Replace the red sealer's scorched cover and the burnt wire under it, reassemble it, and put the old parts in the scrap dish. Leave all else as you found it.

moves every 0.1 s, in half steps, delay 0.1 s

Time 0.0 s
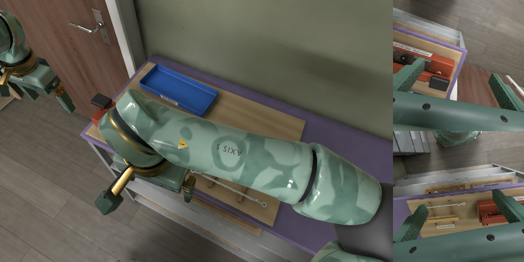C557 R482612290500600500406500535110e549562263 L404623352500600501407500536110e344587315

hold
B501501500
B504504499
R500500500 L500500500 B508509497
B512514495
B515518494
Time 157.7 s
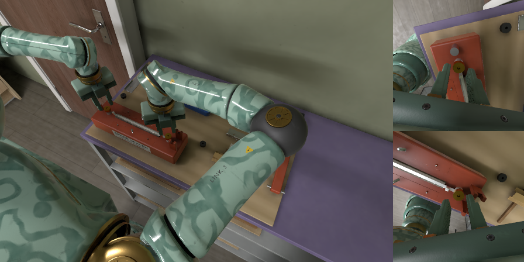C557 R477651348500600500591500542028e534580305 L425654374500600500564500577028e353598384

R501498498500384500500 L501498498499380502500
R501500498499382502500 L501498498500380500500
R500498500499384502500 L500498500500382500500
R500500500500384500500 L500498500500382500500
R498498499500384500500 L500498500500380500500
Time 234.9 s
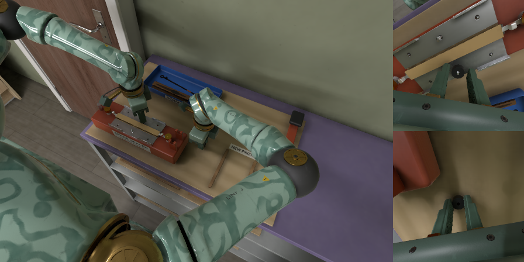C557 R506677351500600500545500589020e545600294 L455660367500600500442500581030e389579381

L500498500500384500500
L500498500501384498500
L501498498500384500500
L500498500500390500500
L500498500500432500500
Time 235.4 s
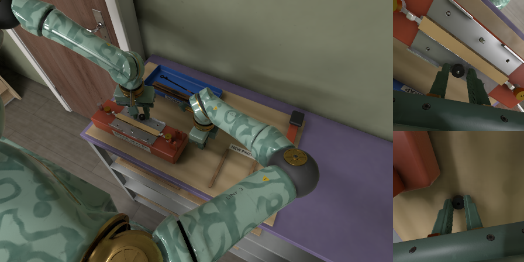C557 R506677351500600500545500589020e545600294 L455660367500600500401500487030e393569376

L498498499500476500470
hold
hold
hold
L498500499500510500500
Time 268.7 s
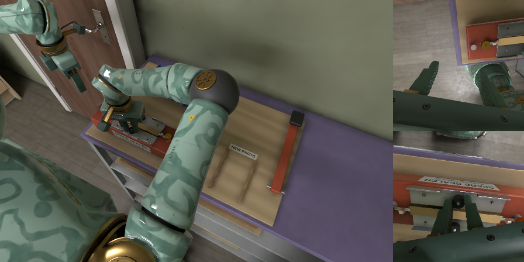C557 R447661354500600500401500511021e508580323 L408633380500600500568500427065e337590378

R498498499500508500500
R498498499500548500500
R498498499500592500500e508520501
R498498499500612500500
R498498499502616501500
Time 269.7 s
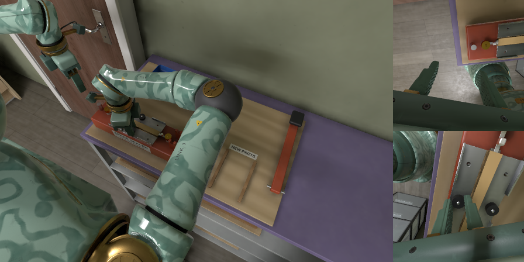C557 R447661354500600500519500598021e511587324 L408633380500600500568500427065e336590378

R497500501502616501500
R497500501502616501500
R497500501503616499500
R497500501503616499500
R497500501502616501500e504532500
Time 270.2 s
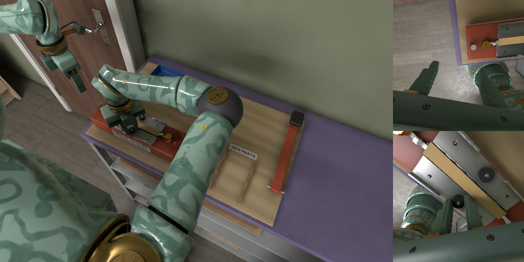C557 R447661354500600500596500529021e512593324 L408633380500600500568500427065e336590378

R497500501502616501500
R500500500502616501500
R500500500502616501500
R500500500500616500500
R500500500500616500500
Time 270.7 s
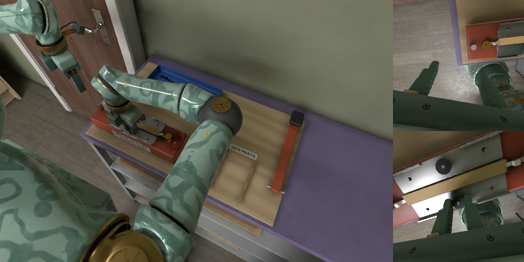C557 R447660354500600500570500429021e513601323 L408633380500600500568500427065e336590378

R500500500501616498500e499538497
R500500500501618498500
R498500499502608501500
R498500499502568501500
R499500497500526500500
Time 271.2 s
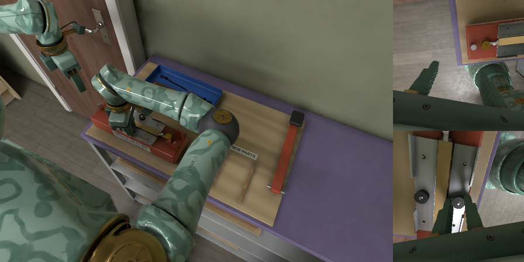C557 R447660354500600500484500401020e513609323 L408633380500600500568500427065e336590378

hold
hold
R499500497500518500500
R499500497500534500500
R499500497500528500500
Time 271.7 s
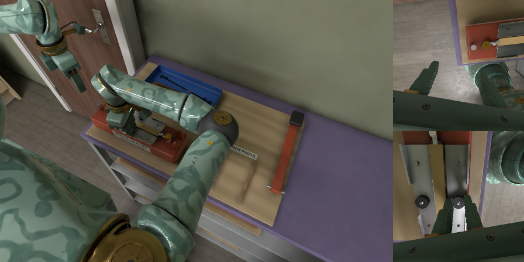C557 R447660354500600500471500404020e513610322 L408634380500600500568500427065e336590378

hold
hold
R499500497498502499510
hold
hold
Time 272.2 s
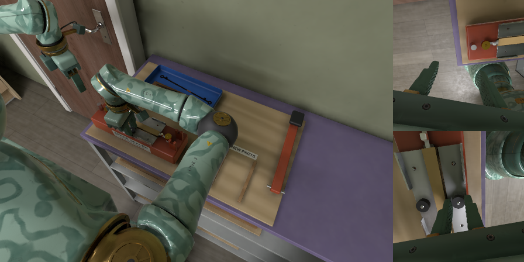C557 R447660354501600500465500406030e512611323 L408633380500600500568500427065e336590378

R500500500
R502496501
R504476500500498500500
R512456496500496500500
R533454494500488500500
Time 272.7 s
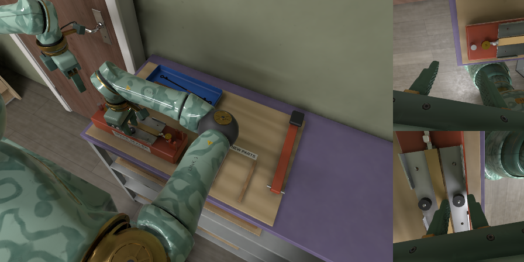C557 R448656354500600500466500406030e513608323 L408633380500600500568500427065e336590378

R558464489500480500508
R588474486499470502500
R608482483499462502500
R620490482500460500500
R622498480500458500500
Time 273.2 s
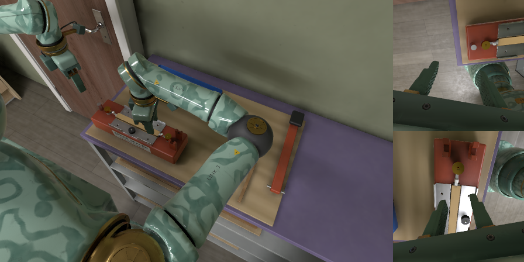C557 R473649351500600500495500400038e532600309 L408633380500600500568500427065e336590378

R625502479498458499500
R625502479498458499500
R625502479500458500500
R622502480500458500500
R622504480501458498500
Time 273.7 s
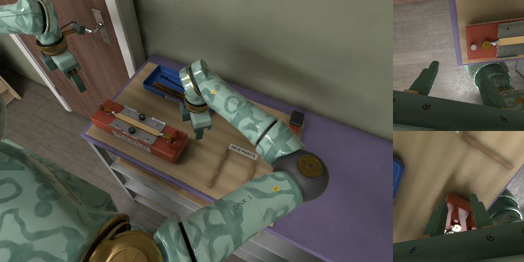C557 R507650347499600500534500406038e549596287 L408633380500600500568500427065e336590378

R624504481501456498500
R624502481500456500500
R622502480500458500500
R622504480501458498500
R624506481501456498500
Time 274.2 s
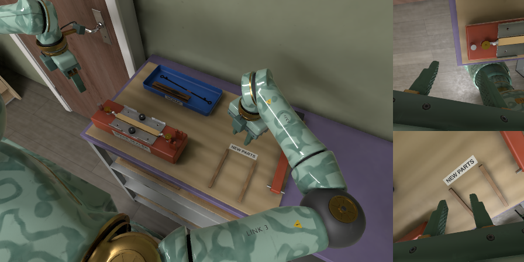C557 R541652342499600500568501427038e554594270 L408633380500600500568500427065e336590378

R624510481501456498500
R620514482501458498500
R604520484499464497500
R584526489499470497500
R552534493501482498500
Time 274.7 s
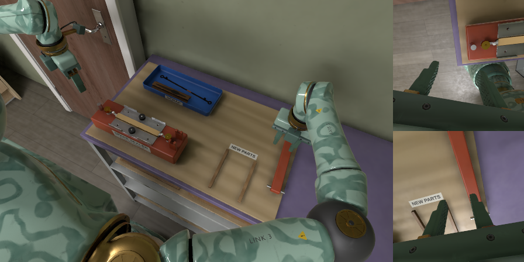C557 R571656338500600500589500455038e555594268 L408633380500600500568500427065e336590378

R523538496501492498500
R506524500
R501506503500498500500
hold
R498500499
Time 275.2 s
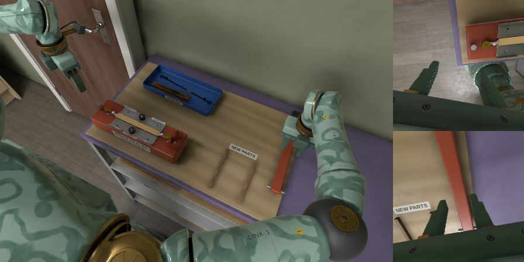C557 R574662338500600500591500459038e554597269 L408633380500600500568500427065e336590378

hold
hold
R500518500
R499540502
R499554502
R500556500
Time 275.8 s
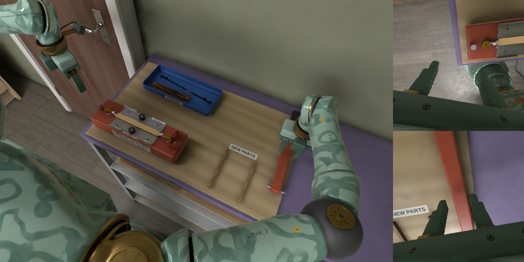C557 R574669339500600500591500459038e554600270 L408633380500600500568500427065e336590378

R501546498
R501532498
R500516500
R500504500501500498500
hold
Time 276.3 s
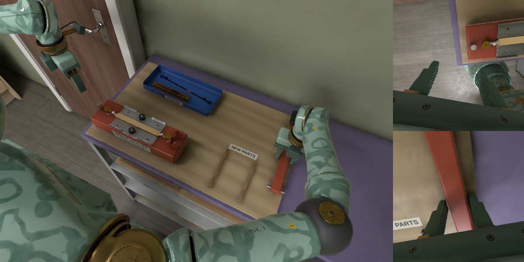C557 R574677339500600500591500459038e554604271 L408633380500600500568500427065e336590378

hold
hold
R498498499500500500462
hold
hold
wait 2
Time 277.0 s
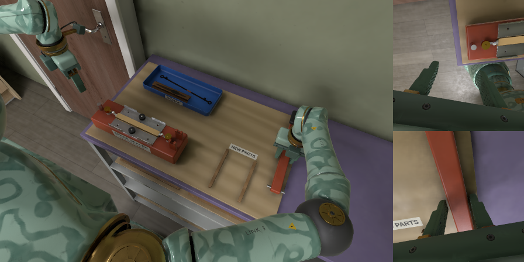C557 R574677339500600500591500459032e554604271 L408633380500600500568500427065e336590378

hold
R500490500
R500474500
R500458500
R498448499
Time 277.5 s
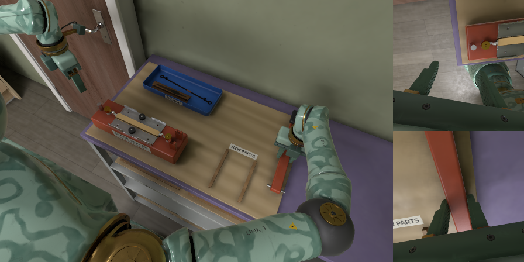C557 R574674339500600500591500459030e554602270 L408633380500600500568500427065e336590378

R498456499
R500478500
R500494500
hold
hold
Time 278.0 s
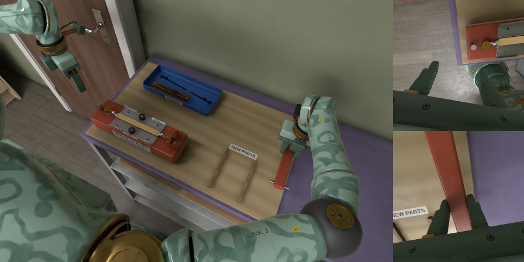C557 R574667339500600500591500459030e554599269 L408633380500600500568500427065e336590378

R480484503502492501500
R457472506502484501500
R430468513503474499500
R407470516500466500500
R392470521502460501500
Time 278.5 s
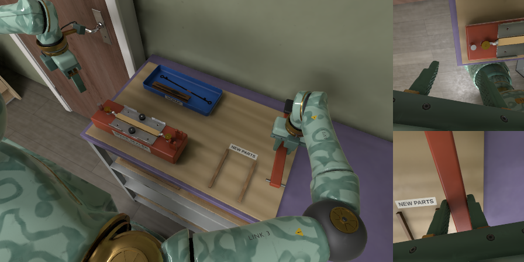C557 R563662340500600501596500473030e554596268 L408633380500600500568500427065e336590378

R386472521501456503500
R383474522501456503500
R383474522501456503500e490478535
R383474522501456503500e487478542
R383474522502456501500
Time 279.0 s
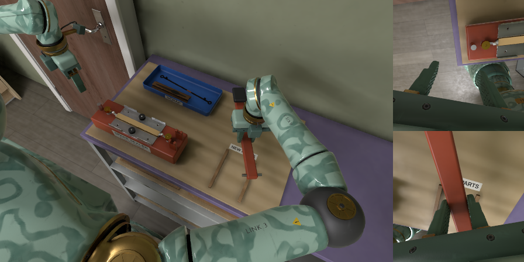C557 R532655345499600501599501514030e552592276 L408633380500600500568500427065e337590378

R381478521502456501500
R383476522502456501500
R383474522501456503500
R384474520501456503500
R384476520504456502500
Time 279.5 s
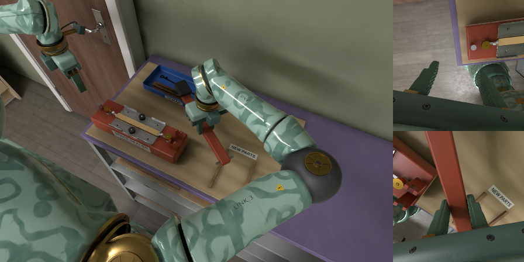C557 R500649350499600501585501553030e544588294 L408633380500600500568500427065e337590378

R385476523504458502500
R383480522503456503500
R385484523501456503500
R395492520502462501500
R413502517504468502500
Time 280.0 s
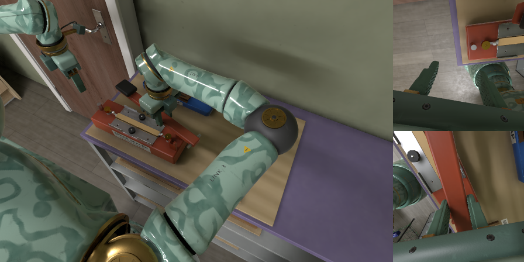C557 R469645355498600501557501582030e527584313 L408633380500600500568500427065e337590378

R443516512503478503500
R470522505501488503500
R488516502
hold
hold
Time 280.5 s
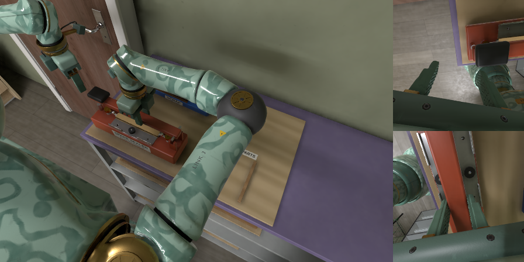C557 R458649357497600501544500590030e521587318 L408634380500600500568500427065e337590378

hold
R498500499
R496504500
R496508500
R498510499500498500500
R501512498
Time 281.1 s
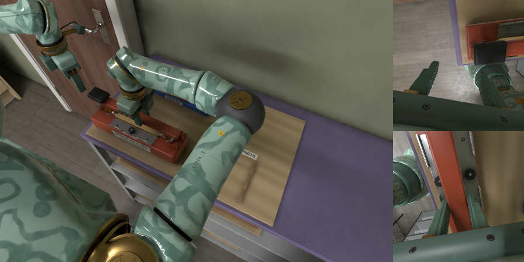C557 R458650357497600501545500590030e521588318 L408634380500600500568500427065e336590378

R501512498500500500500
R500512500
R500514500501500498500
R499514497
R499514497500500500500
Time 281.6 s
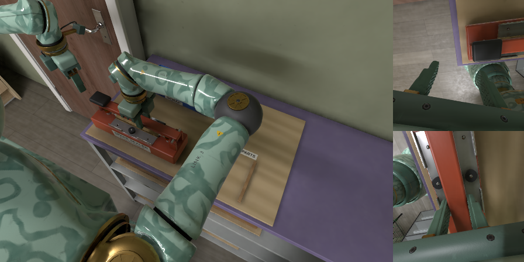C557 R458654357499600501544500590030e520590319 L408633380500600500568500427065e336590378

R501508498
hold
hold
R500500500499500497510
R500500500499500497509
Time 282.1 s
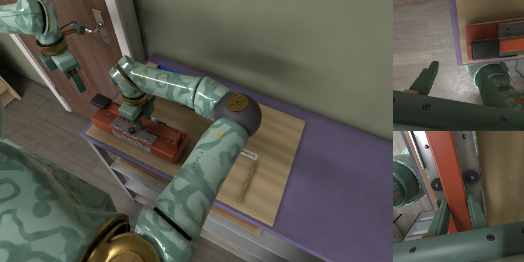C557 R458656357498600501544500590034e520591319 L408633380500600500568500427065e336590378

hold
hold
R501484498
R501458498
R506442496
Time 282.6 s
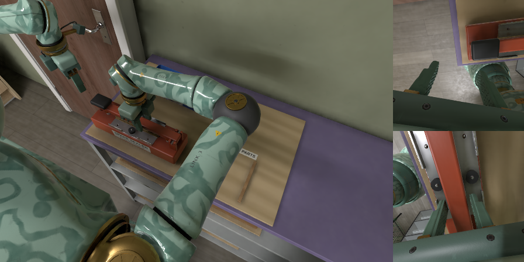C557 R458654357499600500544500590039e520588319 L408634380500600500568500427065e336590378

R514442493
R524450484500500500527
R537454478
R547458474
R558460468498500499500
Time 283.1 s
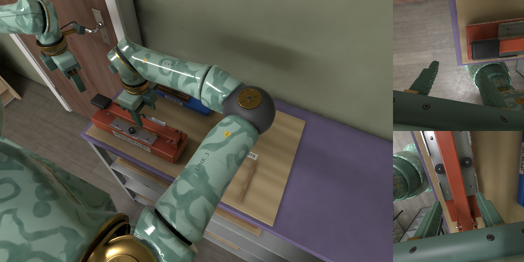C557 R464640354499600501544499590066e527579312 L408634380500600500568500427065e336590378

R561466466
R558476469
R543490474
R526500485
R511504494
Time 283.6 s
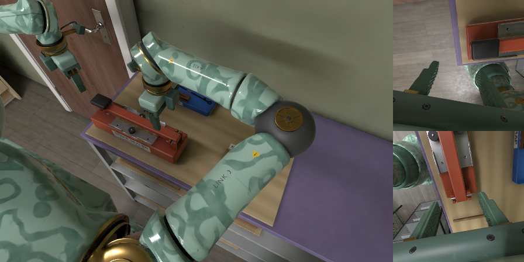C557 R479634347499600501544500590066e536576301 L408633380500600500568500427065e336590378

R503502497
R501500498
hold
hold
hold
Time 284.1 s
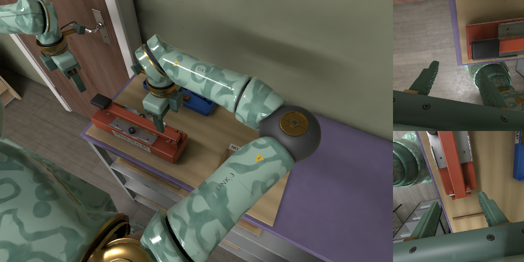C557 R480634346500600500544500590066e537577300 L408633380500600500568500427065e336590378

hold
hold
hold
hold
hold
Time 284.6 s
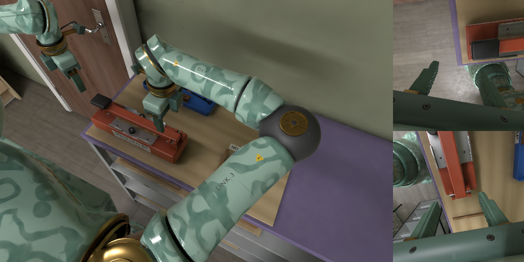C557 R480634346500600500544500590066e537576300 L408633380500600500568500427065e336590378

done
